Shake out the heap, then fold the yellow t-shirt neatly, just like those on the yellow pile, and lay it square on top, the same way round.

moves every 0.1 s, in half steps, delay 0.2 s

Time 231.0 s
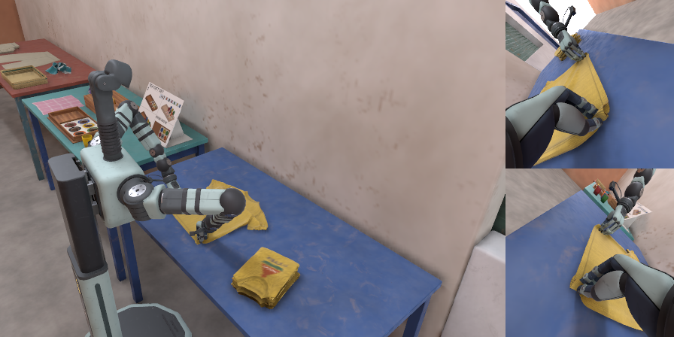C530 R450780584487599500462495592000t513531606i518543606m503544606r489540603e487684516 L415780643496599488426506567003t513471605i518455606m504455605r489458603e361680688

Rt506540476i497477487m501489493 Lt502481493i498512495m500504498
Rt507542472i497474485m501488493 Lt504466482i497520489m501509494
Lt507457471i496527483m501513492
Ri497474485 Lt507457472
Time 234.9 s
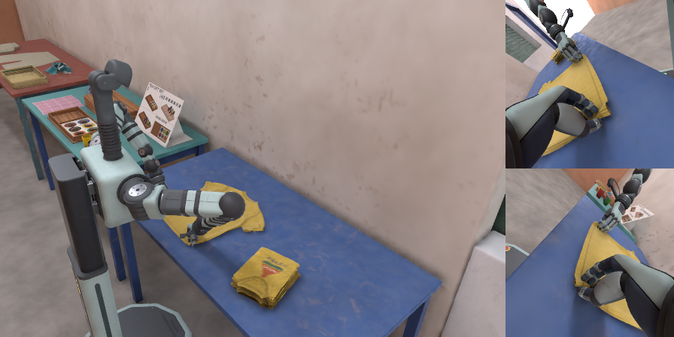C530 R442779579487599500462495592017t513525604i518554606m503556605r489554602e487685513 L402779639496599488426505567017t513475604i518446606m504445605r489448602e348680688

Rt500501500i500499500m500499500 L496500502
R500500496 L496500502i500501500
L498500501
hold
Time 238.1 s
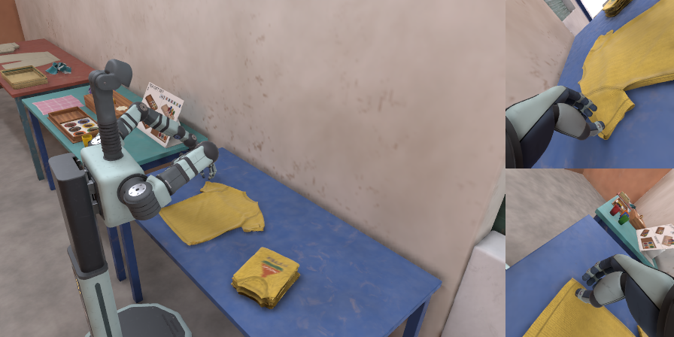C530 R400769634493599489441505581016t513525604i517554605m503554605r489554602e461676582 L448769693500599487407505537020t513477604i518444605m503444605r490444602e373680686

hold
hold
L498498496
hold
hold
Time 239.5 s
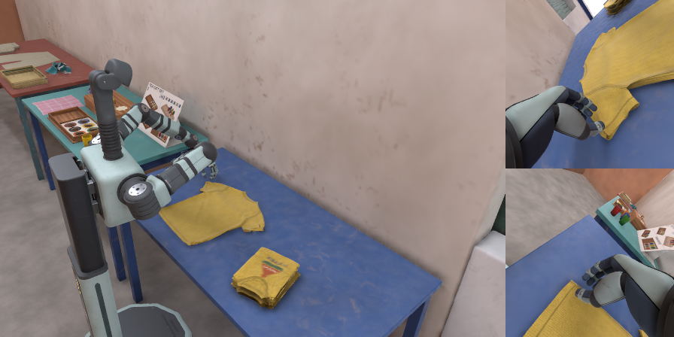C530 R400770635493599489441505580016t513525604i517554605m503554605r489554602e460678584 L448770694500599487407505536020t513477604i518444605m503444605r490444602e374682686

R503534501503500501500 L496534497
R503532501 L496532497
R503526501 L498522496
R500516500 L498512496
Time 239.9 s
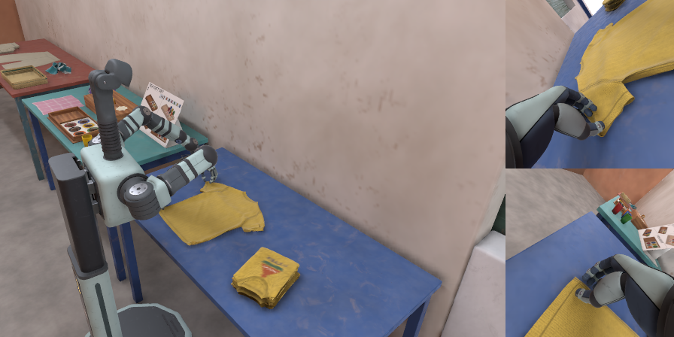C530 R400777635493599490441504580016t513525604i517554605m503554605r489554602e460683585 L448776694500599487407505536020t513477604i518444605m503444605r490444602e376686686

R499506498 L498504496
hold
hold
Rt500503500i500498500m500497500r500497500 Lt500497500i500504500m500503500r500503500
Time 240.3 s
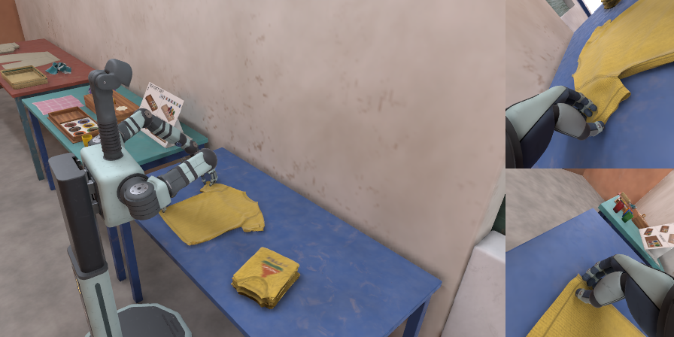C530 R400780636492599490441503580016t513525604i517554605m503553605r489554602e459686585 L448779694501599488407505536020t513477604i518444605m503445605r490444602e377688686

Rt500505500i500496500m500496500r500495500 Lt500496500i500506500m500505500r500504500
R502502495r500495500 Lt500496500i500506500r500504500
Rt500505500i500496500m500496501r500495500 Lt500496500i500506500m500505500r500504500
Rt500505500i500496500r500495500 Lt500496500i500506500m500505500r500504500
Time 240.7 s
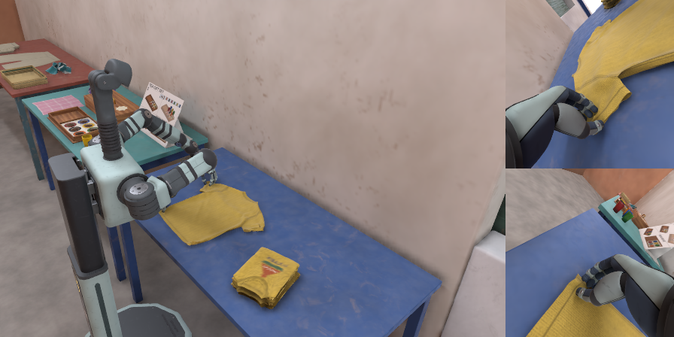C530 R400780636492599490441503580010t513528605i517551605m503550604r489550602e459686585 L448779694501599488407505536014t513475604i518449606m503448605r490447602e377688686

Rt500505500i500496500m500496501r500495500 Lt500496500i500507500m500505500r500504500
Rt500505500i500496500m500496500r500494500 Lt500495500i500507499m500505500r500504500
R501502497t500506500i500495500m500495500r500494500 Lt500495500i500507498m500505500r500504500
Rt500507499i500495500m500495500r500495500 Lt500494500i500506498m500505500r500504500
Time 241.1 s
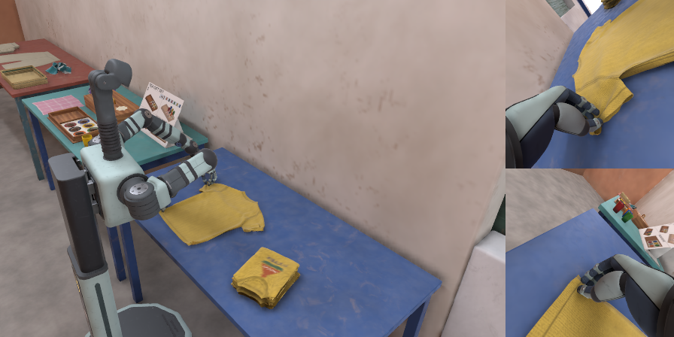C530 R400780636492599490441503580002t513532605i517547605m503545605r489544602e459686585 L448779694501599488407505536005t513471605i518455606m503453605r490452602e377688686

Rt500507499i500494499m500495500 Lt500493499m500505500r500504500
R501502497500500500500t500504498i500493498m500500499 Lt500497499m500505500r500504500
Rt502522492i499489496m501495497 Lt501488497m500502499r500505500
R503504496t504537482i498482491m501490494 Lt503472488i498513494m501506496
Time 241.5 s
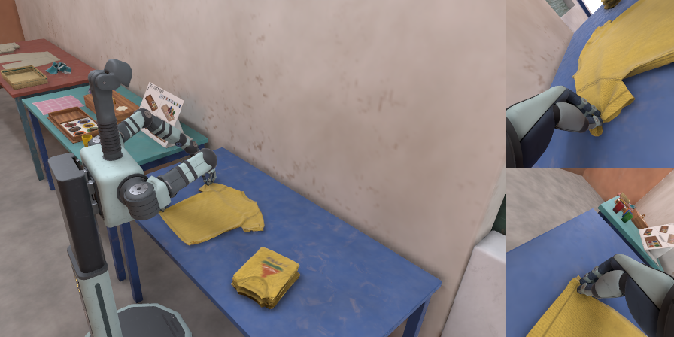C530 R400780636492599490441503580000t513532606i518543606m503543606r489539603e459686585 L448779694501599488407505536000t513470606i518458605m503458606r490457602e377688686

Rt507546471i497476486m501486492 Lt505459476i497521488m501510493
Lt507456471i497525485m501512493
R502502495
Rt507534476m501489494
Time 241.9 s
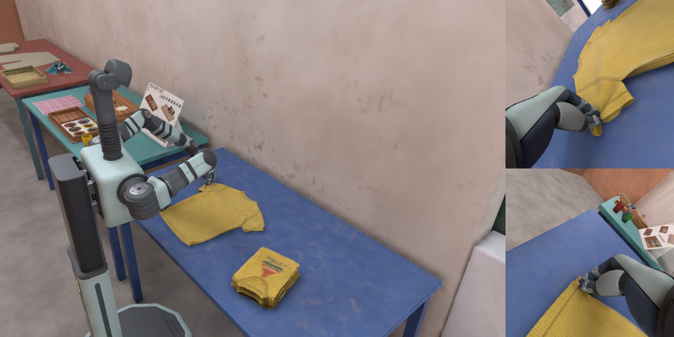C530 R400780636492599490441503580000t512543603i518540605m504540604r489538602e459686585 L448779694501599488407505536000t513468605i517457606m504458605r490461602e377688686

R502500495
hold
R502500495
hold
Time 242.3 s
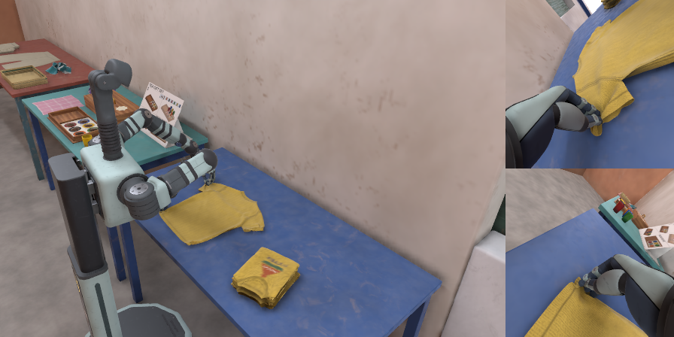C530 R400780635492599490441503580000t511545602i518540605m503540604r489538602e460686585 L448779694501599488407505536000t513468605i518458606m504458605r490462602e377688686

R503500496
R503500496
R502500495
hold
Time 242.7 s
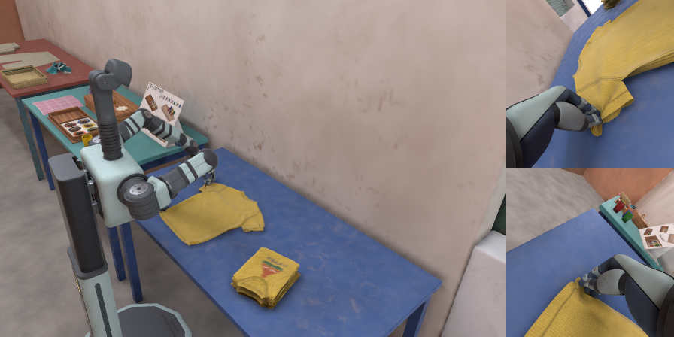C530 R401780635492599490441503580000t511546602i518540605m503540604r489538602e460686585 L448779694501599488407505536000t513468605i518458606m504458605r490462602e377688686

hold
hold
Rt507531477
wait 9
Rt507529478
Rt505519486i498487492m501495496r500504500
R500500500501502502500t503495499i500504499m500509500r499514501
Rt502477503i500517501m499516501r499517501
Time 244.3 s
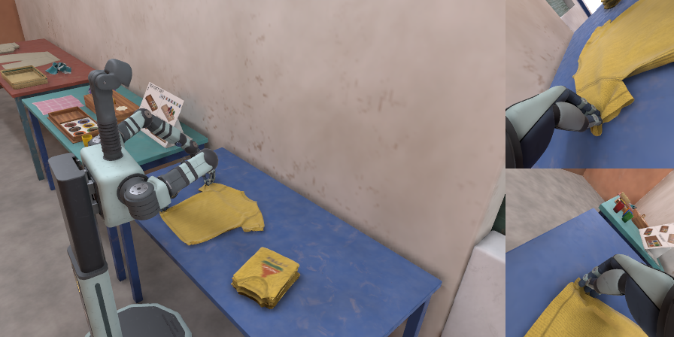C530 R401780635492599490441503580000t511548601i518539604m503540604r489538602e460686584 L448779694501599488407505536000t513468605i518458606m504458605r490462602e377688686

R500500500503500501500t501471504i500518502m500515501r500517500
R497500499i500517503m500513502r502514499
R497500499t501483503i499510501m501511501r502511499
R497500499501500502500m501509501r501505499
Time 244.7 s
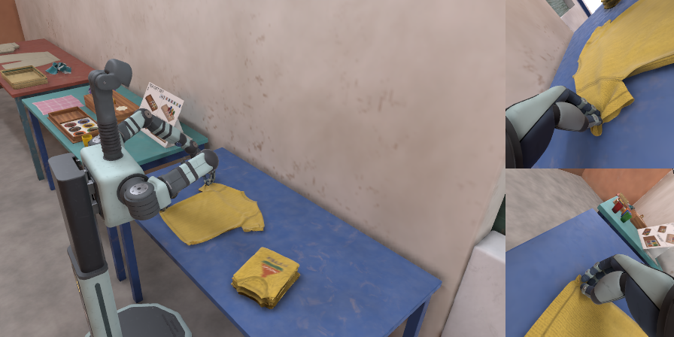C530 R401780635492599492441502581011t512529603i518553605m503553604r489556602e461686584 L448779694501599488407505536000t513468605i518458606m504458605r490462602e377688686

Rm501508501r500499500
R497500499i500501500
Rt500499500m500504501
R498500501503500501500m499503501
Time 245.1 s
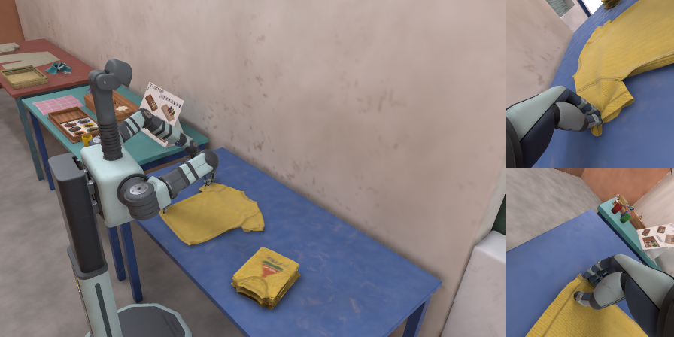C530 R401780635491599492441501581028t513520604i517559605m504561605r490562602e461686584 L448779694501599488407505536000t513468605i518458606m504458605r490462602e377688686

Rt500499500m499501501
Rt500499500r499499500
Rm500500501
Rt500499500m500499501
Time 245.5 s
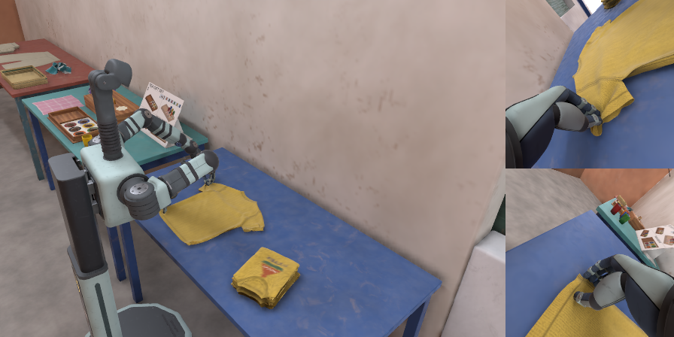C530 R400780636490599493441500581029t513519604i517559605m503563605r490560602e461687584 L448779694501599488407505536000t513468605i518458606m504458605r490462602e377688686

hold
Rm500499500
Rm500499500
R501502497504500503500m500498500
R500504496507500505500
R502504495507500505500
R503506496507500505500t500501500
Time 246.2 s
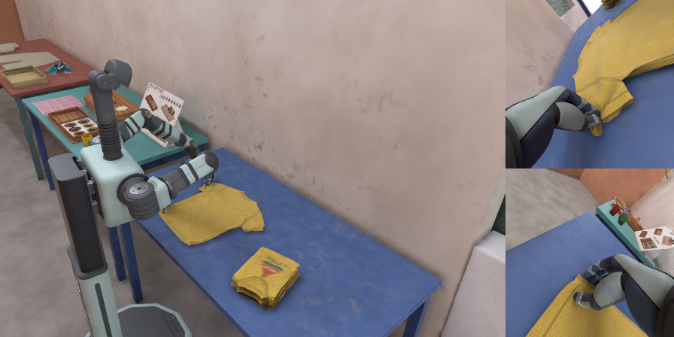C530 R400780636489599495441497581029t513518604i517559605m504560606r489560602e461687584 L448779694501599488407505536000t513468605i518458606m504458605r490462602e377688686

Rm500500499
hold
R499506498
Rt500500501
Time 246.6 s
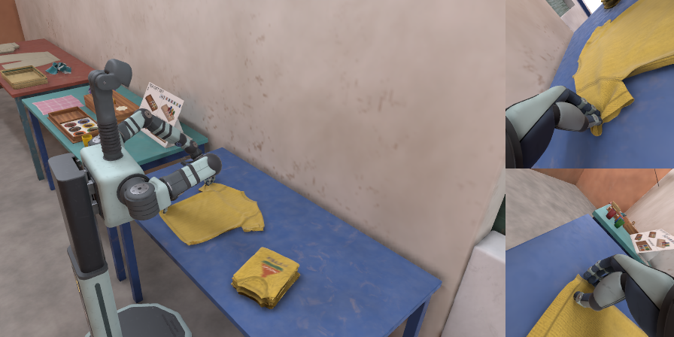C530 R400780636486599499441493581028t513519604i517559605m504560605r489560602e464689582 L448779694501599488407505536000t513468605i518458606m504458605r490462602e377688686

Ri500499500m500499500r500499500
Rt500504500i500495500m500496500r500496500
Rt500505500
Rt500505500i500495500m500496500r500496500
Rt500505500i500495500m500496500r500496500
Rt499505500i500495500m500496500r500496500
Ri500495500m500496500r500496500
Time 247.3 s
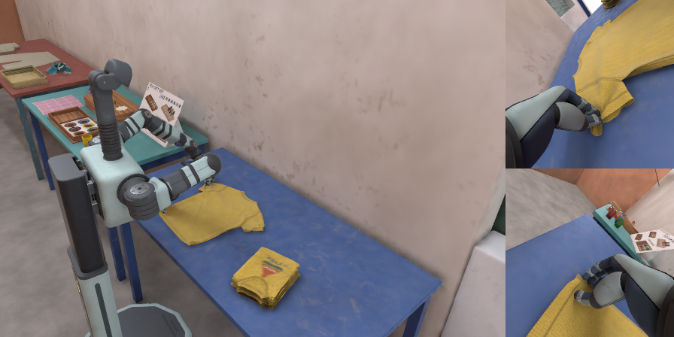C530 R400780636486599499441493581021t513522605i517554605m504556605r489556602e464689582 L448779694501599488407505536000t513468605i518458606m504458605r490462602e377688686

Rt499505500i500495500m500496500r500496500
Rt500505500i500495500m500496500r500496500
Rt500505500i500494500m500495500r500496500
Rt499506499i500494499m500495500r500496500
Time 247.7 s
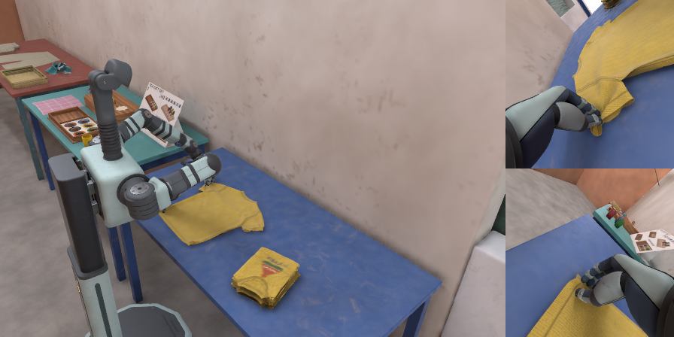C530 R400780636486599499441493581011t513526605i517548606m504551605r489551602e464689582 L448779694501599488407505536000t513468605i518458606m504458605r490462602e377688686

Rt499506500i500493499m500495500r500495500
Rt499506500i500495499m500495500r500495500
Rt500501500i500496499m500495500r500495500
Rm500495500r500495500
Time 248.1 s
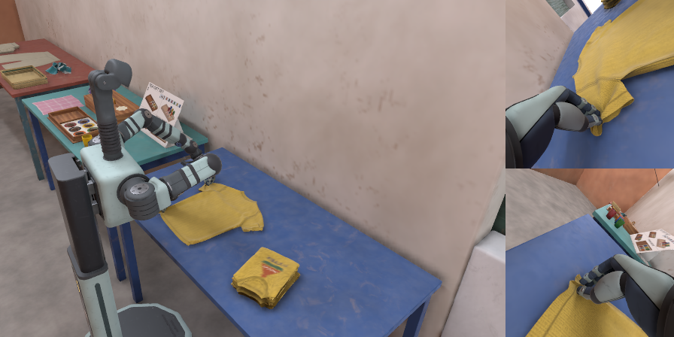C530 R400780636486599499441493581002t513530605i518542605m504546605r489546602e464689582 L448779694501599488407505536000t513468605i518458606m504458605r490462602e377688686

Rt500506498i500497499m500499499r501496500
Rt501522492i499490495m500496497
Rt504536482i497481490m501492494
Rt506543472i495476485m501489493r500499500
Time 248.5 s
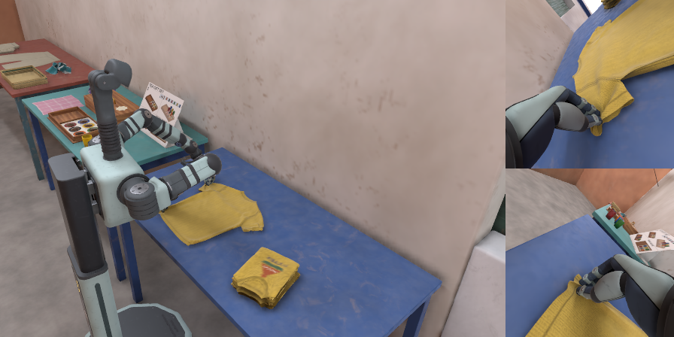C530 R400780636486599499441492581000t513529605i518541605m503542606r489540602e464689582 L448779694501599488407505536000t513468605i518458606m504458605r490462602e377688686

Ri495477486
Ri495476485
R501506497
R503506496
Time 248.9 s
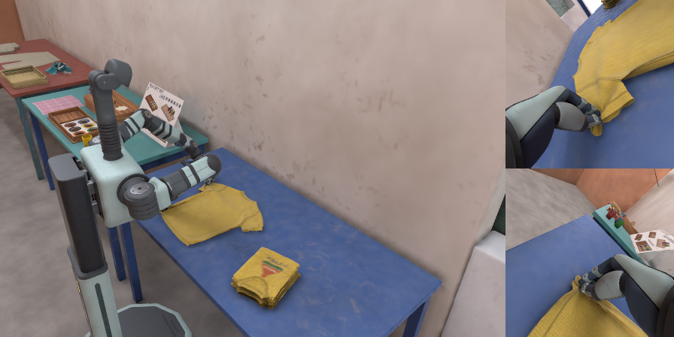C530 R400780636486599499441493581000t512535604i518541605m504542604r490538602e464689582 L448779694501599488407505536000t513468605i518458606m504458605r490462602e377688686

Rt507539474
R503504496500500500500
hold
R502506495
hold
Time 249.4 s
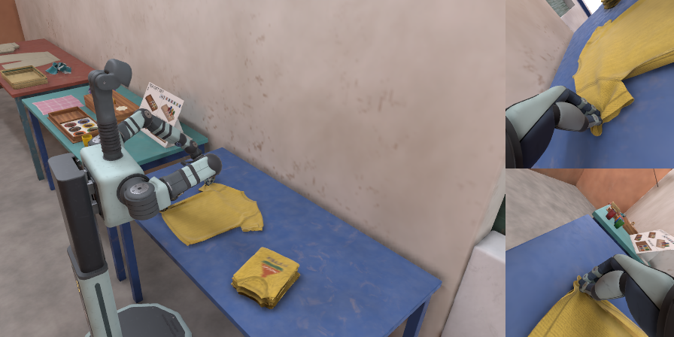C530 R400780635486599499441492581000t512535604i518540605m503542604r490538602e464689582 L448779694501599488407505536000t513468605i518458606m504458605r490462602e377688686

hold
hold
R502506495
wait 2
R503502496500500500500 L496500497
R503498496 L498492496499502503500
R502492495503500501500 L500480496499506503500
R500486496504500503500 L502466495501508502500
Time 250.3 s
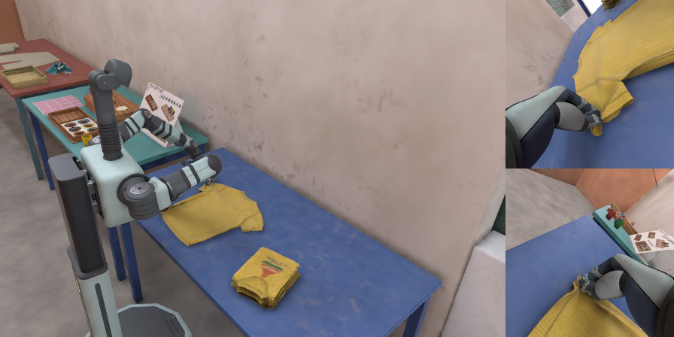C530 R401780635486599499441492581000t512536604i518540605m503542605r490538602e464689581 L448779694501599488407505536000t513468605i518458606m504458605r490462602e377688686

R502482495506500504500i496477486 L504458491501510502500e501480497
R502478495506500504500m501487493 L505456488502512504500
R503480492504500504500 L508456485502512504500
R504482491504500504500 L512456480502512504500
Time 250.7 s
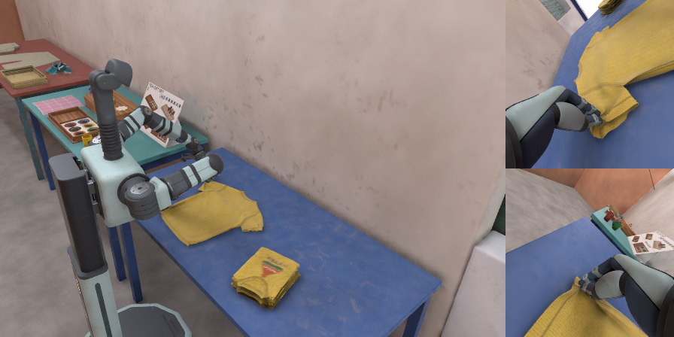C530 R401778635484599502441489580000t511537604i518539605m503543605r490538602e466688580 L448773693498599487409504541000t513468605i518458606m504458605r490462602e377684685

R506484490506500504500i496477486m501486493 L513460478502512504500
R505484488506500504500 L517462476502512504500
R505486488504500504500 L518464473502512504500
R505486488504500504500 L519466470504510503500
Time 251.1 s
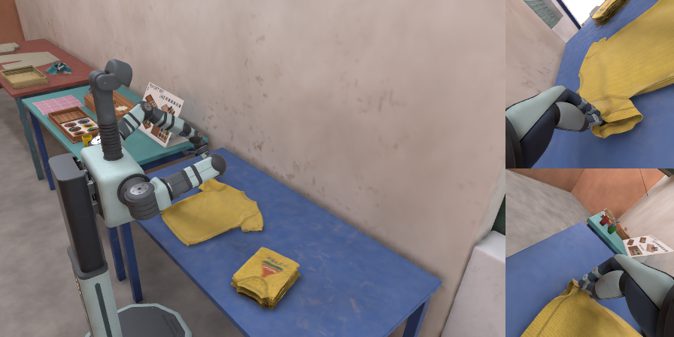C530 R402774634481598506442484580000t511537604i518539605m503543605r490538602e469686576 L451765690495599489413501550000t513468605i518458606m504458605r490462602e379678683

R507488487504500503500 L517472471504510503500
R505490488504500503500 L515478472502510504500
R504494491504500503500e512510485 L512484480
R504496494 L509490487500504500500
